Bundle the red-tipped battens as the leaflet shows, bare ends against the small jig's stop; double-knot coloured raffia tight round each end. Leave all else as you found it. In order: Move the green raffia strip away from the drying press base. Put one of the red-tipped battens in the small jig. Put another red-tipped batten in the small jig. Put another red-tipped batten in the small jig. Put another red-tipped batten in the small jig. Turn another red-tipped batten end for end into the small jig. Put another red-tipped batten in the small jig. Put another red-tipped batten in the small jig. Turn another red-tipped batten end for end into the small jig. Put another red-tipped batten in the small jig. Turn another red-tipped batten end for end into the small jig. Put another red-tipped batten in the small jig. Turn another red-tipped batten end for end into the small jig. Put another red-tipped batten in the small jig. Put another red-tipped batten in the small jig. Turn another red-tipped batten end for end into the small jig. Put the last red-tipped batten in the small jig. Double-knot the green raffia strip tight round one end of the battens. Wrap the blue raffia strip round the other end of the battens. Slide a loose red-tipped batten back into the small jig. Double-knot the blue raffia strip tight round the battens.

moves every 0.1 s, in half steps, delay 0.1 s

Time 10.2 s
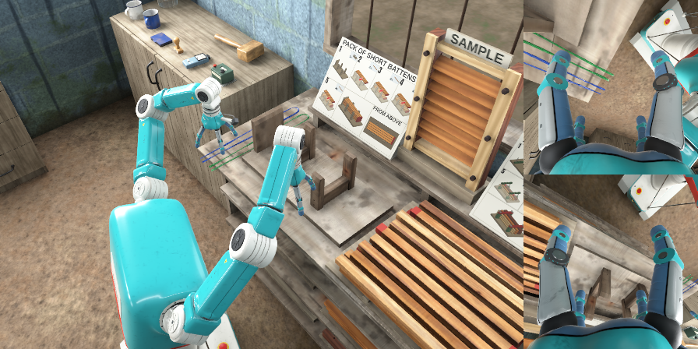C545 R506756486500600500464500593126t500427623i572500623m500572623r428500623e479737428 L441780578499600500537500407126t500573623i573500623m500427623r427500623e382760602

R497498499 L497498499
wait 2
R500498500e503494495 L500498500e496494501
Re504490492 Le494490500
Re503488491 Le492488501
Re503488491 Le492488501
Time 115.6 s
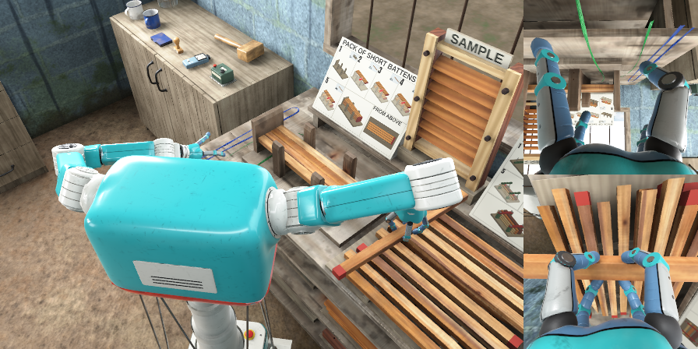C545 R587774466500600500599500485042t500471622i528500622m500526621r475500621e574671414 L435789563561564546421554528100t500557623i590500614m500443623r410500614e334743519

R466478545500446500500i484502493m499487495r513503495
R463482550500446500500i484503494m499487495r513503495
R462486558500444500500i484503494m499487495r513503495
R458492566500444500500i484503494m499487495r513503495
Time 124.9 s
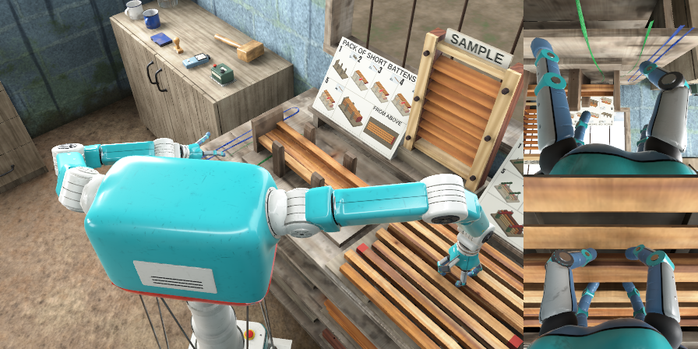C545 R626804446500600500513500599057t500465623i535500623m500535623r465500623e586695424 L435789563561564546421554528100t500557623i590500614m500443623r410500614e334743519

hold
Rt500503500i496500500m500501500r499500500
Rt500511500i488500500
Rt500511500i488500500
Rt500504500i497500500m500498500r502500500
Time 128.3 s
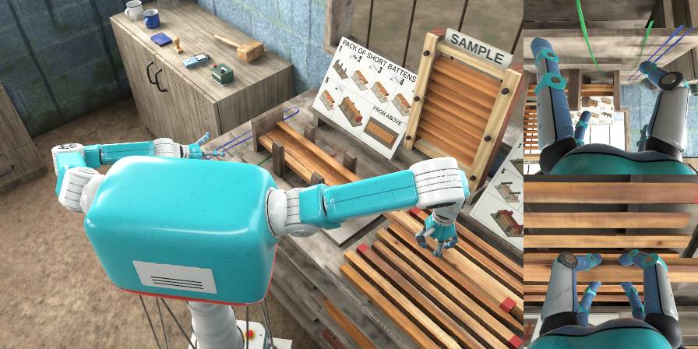C545 R606782458501600500513500599042t500474621i525500621m500529622r471500622e577675418 L435789563561564546421554528100t500557623i590500614m500443623r410500614e334743519

R428454582i487497495m503487496r513497496
R427454580i487497495m503487496r513497496
R428462584i486497495m503487496r513497496
R427474587i486497495m504487496r512496496
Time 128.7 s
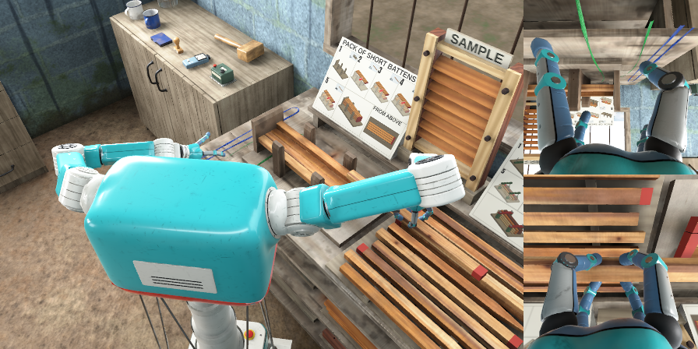C545 R591772477501600500513500599042t500474621i525500621m500530622r471500622e578676420 L435789563561564546421554528100t500557623i590500614m500443623r410500614e334743519

R426486589i486496495m504487496r512496496
R426492589i486496495m504487496r512496496
R426494591i486496494m504487495r512496495
R426496591i486496494m504487495r512496495e517596591
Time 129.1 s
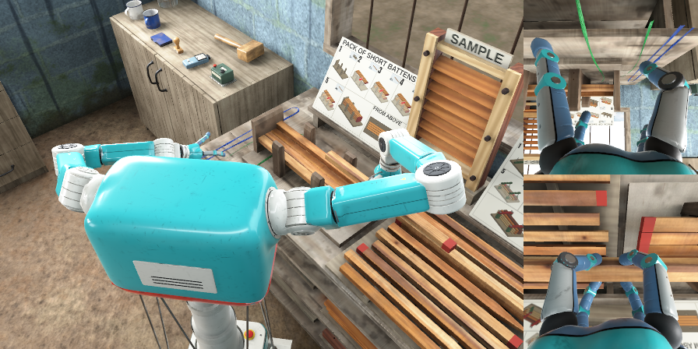C545 R575769497500600500513500599042t500475621i525500621m500530622r471500622e585692430 L435789563561564546421554528100t500557623i590500614m500443623r410500614e334743519

R424496590i486496494m504487496r512496496
R424494590i486496494m504487496r512496496
R426496589i486496494m504488496r512496496
R426496589i486496494m504487496r512496496
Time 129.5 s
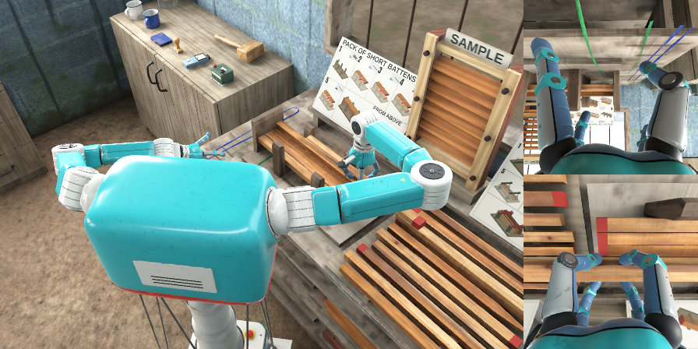C545 R561769515500600500514500599042t500475621i525500621m500530622r471500622e587711451 L435789563561564546421554528100t500557623i590500614m500443623r410500614e334743519

R426496589t500509497i486496494m504487496r512496496
R426494589i486496494m504488496r512496496
R427504587i486496494m504488496r512496496
R431520579i486496494m504488496r512496496
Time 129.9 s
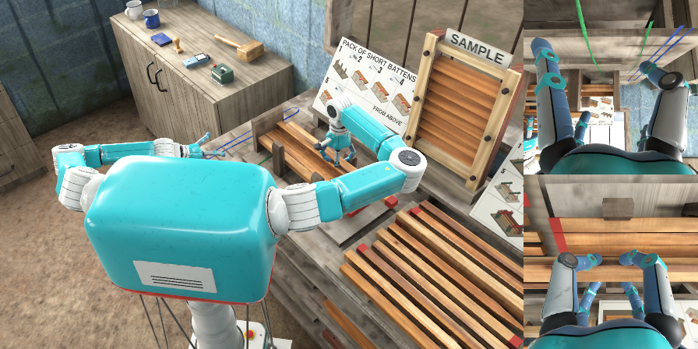C545 R543769538500600500514500599042t500475621i525500621m500530622r471500622e577720475 L435789563561564546421554528100t500557623i590500614m500443623r410500614e334743519

R445538564i486496494m504488496r512496497
R464554543i486496494m504488496r512496497
R480556523i485496494m504488496r512496496
R488544514i486496494m504488496r512495496
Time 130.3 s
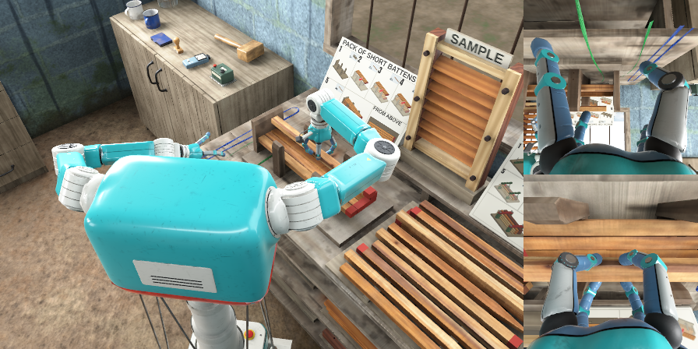C545 R531778553500600500514500599042t500475621i524500621m500530622r471500622e565727489 L435789563561564546421554528100t500557623i590500614m500443623r410500614e334743519

R492524509i485496494m505488496r512495496
R496508501i485496494m505488496r512495496
R499498498i485496494m505488496r512495496
Ri485495494m505488496r512495496
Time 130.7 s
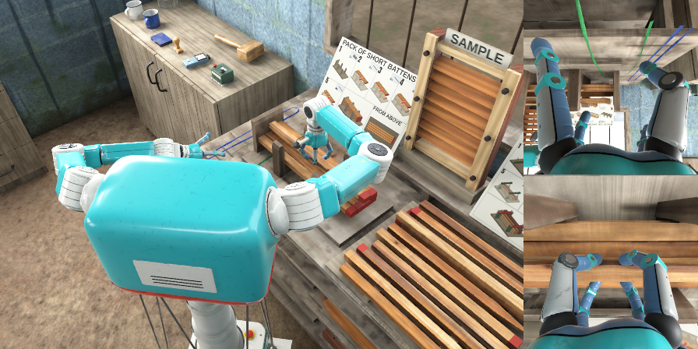C545 R530785555500600500514500599042t500475621i524500621m500530622r471500622e563730491 L435789563561564546421554528100t500557623i590500614m500443623r410500614e334743519

Ri485495494m505488496r512495496
R495506504i485495494m505488496r511495496
R487526511500498500500i485495494m505488496r511495496
R485536513i485495494m505488496r511495496
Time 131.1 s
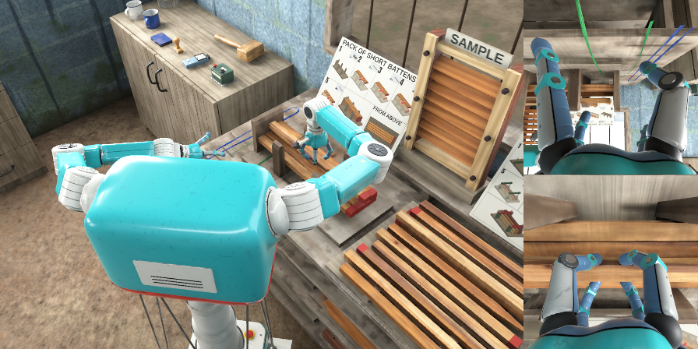C545 R530785555500600500514500599042t500475621i524500621m500530622r471500622e562731491 L435789563561564546421554528100t500557623i590500614m500443623r410500614e334743519

R490528509i485495493m505488496r511495496
R495516504i485495493m505488496r511495496
R498506501i485495493m505488496r511495496
R498502501i486495494m505488496r512495496
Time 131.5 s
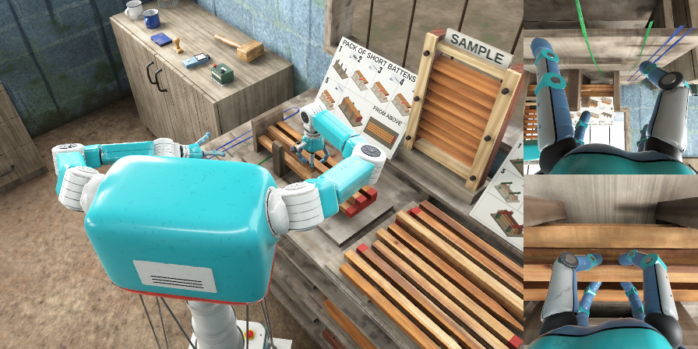C545 R527792558500600500513500599042t500475621i524500621m500530622r471500622e559734493 L435789563561564546421554528100t500557623i590500614m500443623r410500614e334743519

Ri487495494m505488496r512495496
Ri488495495m505489496r512495496
Ri487495495m505489496r512495496
Rt501509496i486495494m505489496r511495496
Rt500505498i493497497m503494498r506497498
Rt500499500i499500500m500500501r501500500
Rt500498500i502500500m500501500r499500500
Rt500497500i503500500m500503500r497500500
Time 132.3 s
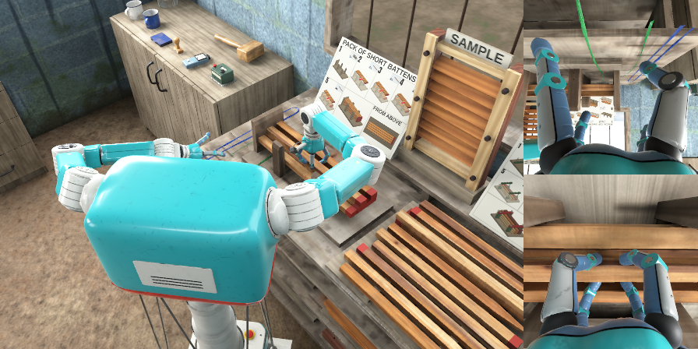C545 R527793558500600500513500599043t500474621i525500621m500530622r470500622e558734493 L435789563561564546421554528100t500557623i590500614m500443623r410500614e334743519

hold
hold
Rm500501500
Rr498500500
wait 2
R499494498511500488500r498500501
